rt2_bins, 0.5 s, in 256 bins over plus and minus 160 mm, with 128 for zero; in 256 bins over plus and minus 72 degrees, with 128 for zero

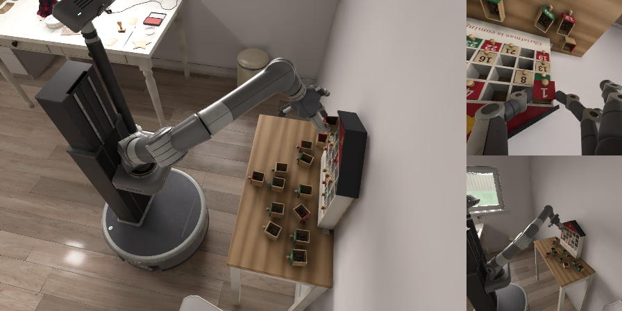R 766 150 269, 63 19 -75, -25 97 3, 40, tips 0 -33 176, 30 109 169, 0 30 178, -30 109 169. Base. Camera 627 -616 1050, -14 56 -81, 97 24 -1

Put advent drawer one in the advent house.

0 147 133 128 128 128 117 212 128 128 128 128 128 128 128 128 128 128 128 128 128 128 128
